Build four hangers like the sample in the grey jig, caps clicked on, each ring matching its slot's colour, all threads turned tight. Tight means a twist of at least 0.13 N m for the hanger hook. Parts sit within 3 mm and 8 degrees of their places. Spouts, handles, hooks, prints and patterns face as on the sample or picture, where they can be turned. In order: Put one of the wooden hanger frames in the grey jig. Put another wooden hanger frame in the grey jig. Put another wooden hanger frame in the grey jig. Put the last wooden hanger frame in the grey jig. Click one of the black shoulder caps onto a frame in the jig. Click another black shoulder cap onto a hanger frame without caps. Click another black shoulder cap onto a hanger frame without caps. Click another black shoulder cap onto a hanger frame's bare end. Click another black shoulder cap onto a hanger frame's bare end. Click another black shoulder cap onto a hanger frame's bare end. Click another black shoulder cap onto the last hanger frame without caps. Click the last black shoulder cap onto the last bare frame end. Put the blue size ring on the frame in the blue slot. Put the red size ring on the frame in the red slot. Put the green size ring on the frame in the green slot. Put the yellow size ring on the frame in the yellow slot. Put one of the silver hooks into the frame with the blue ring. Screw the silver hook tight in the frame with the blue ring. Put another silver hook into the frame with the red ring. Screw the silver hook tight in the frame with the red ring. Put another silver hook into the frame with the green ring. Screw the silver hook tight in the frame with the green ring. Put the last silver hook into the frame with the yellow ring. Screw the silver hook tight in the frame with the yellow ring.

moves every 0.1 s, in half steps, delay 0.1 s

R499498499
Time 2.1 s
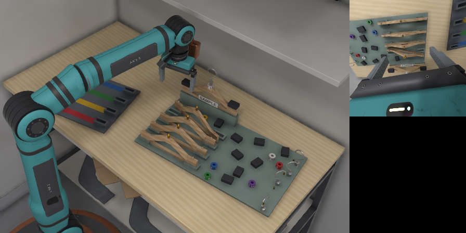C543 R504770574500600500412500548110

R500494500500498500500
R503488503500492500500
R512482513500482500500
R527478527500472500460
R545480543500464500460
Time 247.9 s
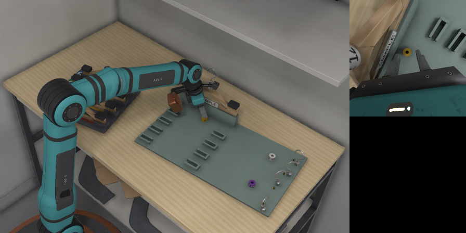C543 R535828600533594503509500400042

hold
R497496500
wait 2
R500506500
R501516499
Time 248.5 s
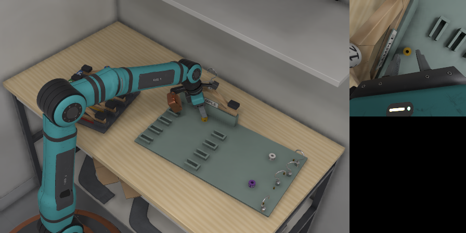C543 R534828600533594503509500400042

R504534499
R506546500
R506546500
R506538500
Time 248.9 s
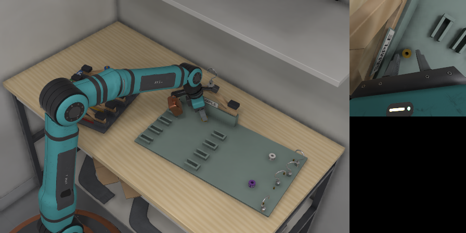C543 R535834600533594503509500400042

hold
R500508500
hold
hold
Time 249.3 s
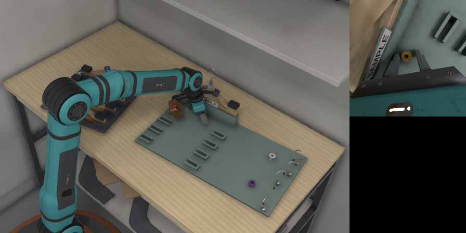C543 R536838600533594503509500400042

R497498500500500500460
R499496499500500500460
R499496499500500500466
hold
hold
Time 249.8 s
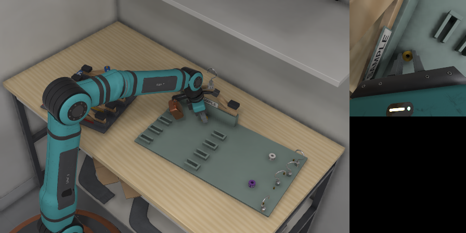C543 R536838600532595503509500400024

R497498500
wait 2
R497482500
R497464500
R494430500500498500500
R487400501
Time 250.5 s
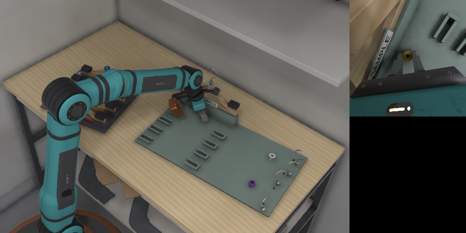C543 R536835600532595503509500400024

R470380503500496500500
R452374506500496500500
R424384512500494500500
R403400515500494500500
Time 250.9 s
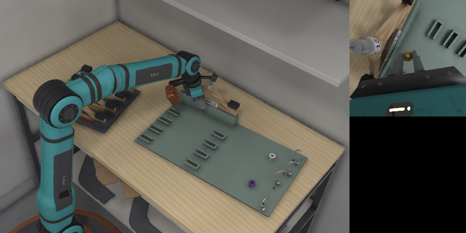C543 R531816601532595504511500401024

R381424521500494500500
R369448522
R362470523500496500500
R359484523500496500500
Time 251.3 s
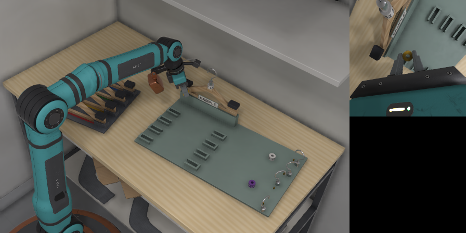C543 R512804605533594504513500401024

R356494523500494500500
R356498523
R354498524501496501500
R354498524501496501500
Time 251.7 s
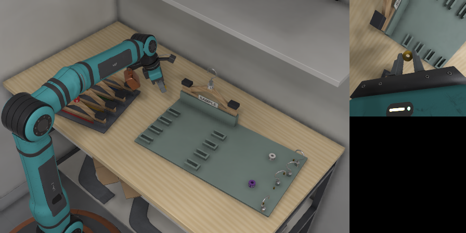C543 R489803609533594505516500401024

R354500524500496503500
R356500523500494503500
R356500523
R356500523501496501500
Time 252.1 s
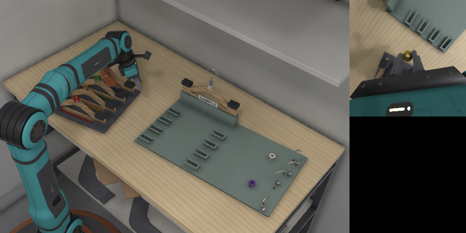C543 R465803613533594506518500402024

R356498523501496501500
R356500523501494501500
R354500524
R357500524
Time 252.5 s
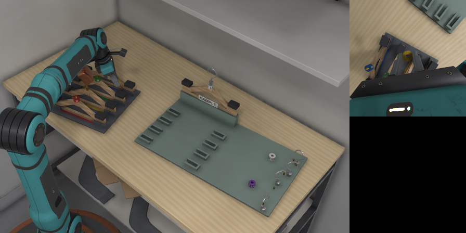C543 R442803617533594507521500402024

R360498524499496501500
R370498521
R394498518499496501500
R424500512
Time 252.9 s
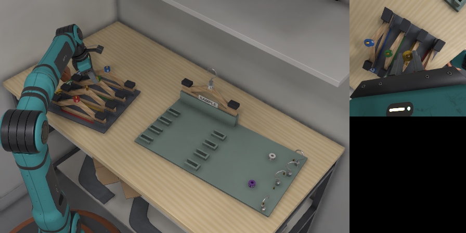C543 R420803621533594507523499403024

R457500506501498501500
hold
hold
hold
